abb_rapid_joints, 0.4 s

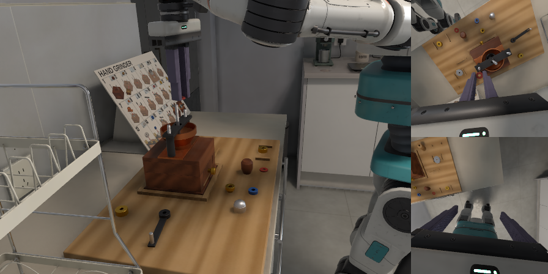R joints 127 13 -84 99 -51 97 -89, 305 7 347, 0 0 -100, 0 -100 0, 128. L joints 103 68 -87 89 95 -105 23, 458 430 222, 0 0 -100, -1 100 0, 20. Torso joints 393. Base. Camera -36 998 415, 56 -74 -38, -81 -58 -5
T_ROB_R: MoveAbsJ [127.4,12.6,-83.7,98.6,-51.4,97.3,-89.3], vmax, fine, tool0;
T_ROB_R: g_MoveTo 128.0;
T_ROB_L: MoveAbsJ [103.0,67.7,-86.5,89.3,94.5,-105.4,22.9], vmax, fine, tool0;
T_ROB_L: g_MoveTo 19.9;
Set_torso [392.8];
Set_base [0.0,0.0,0.0];

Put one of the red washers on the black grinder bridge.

T_ROB_L: MoveAbsJ [102.6,68.1,-86.6,89.8,94.4,-105.0,23.1], vmax, fine, tool0;
T_ROB_L: g_MoveTo 0.0;
Set_base [-0.1,0.1,0.0];
